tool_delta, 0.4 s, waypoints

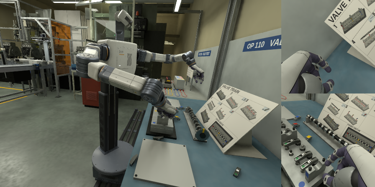R 126 281 590, -9 90 43, 94 -7 34, 0, tips 15 47 122, 21 80 126, 7 44 74, -10 40 66, -21 39 59. L 474 167 1033, 0 100 0, -89 0 46, 0, tips 16 -48 121, 21 -80 125, 6 -43 74, -10 -40 66, -22 -39 59. Base. Camera 1270, 2 28 96, 100 -7 0

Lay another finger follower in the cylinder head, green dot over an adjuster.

R451484562497508521500t500500500i500500500m500500500r500500500l500500500 L500500500t500500500i500500500m500500500r500500500l500500500 B500500500
